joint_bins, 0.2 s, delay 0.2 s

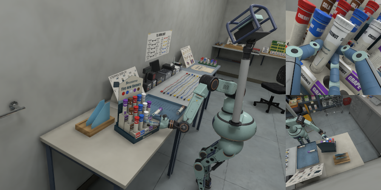R joints -65 62 84 -132 76 -117, 432 600 122, 95 32 2, 32 -95 -1, 18, tips 0 -29 149, 7 8 148, -7 8 147. Torso joints 278. Base. Camera -80 1707 853, 41 -81 -41, -86 -49 11

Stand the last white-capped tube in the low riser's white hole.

128 128 128 128 128 128 5 128 128 128 128 128 128 128 128 128 128 128 128 128
